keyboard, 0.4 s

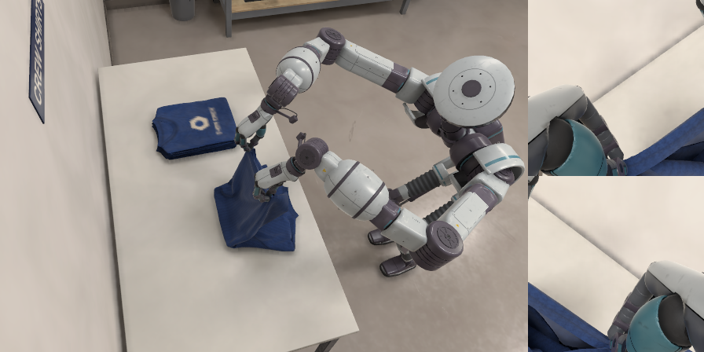R 23 1212 976, 0 100 1, -93 1 -38, 0, tips 19 58 149, 25 69 154, 5 65 153. L 85 1212 775, 0 100 0, 97 0 23, 0, tips 23 -53 151, 25 -72 154, 6 -64 152. Base. Camera 1509, 5 82 57, 100 -6 0

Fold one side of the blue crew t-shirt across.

B 11 0 0.0
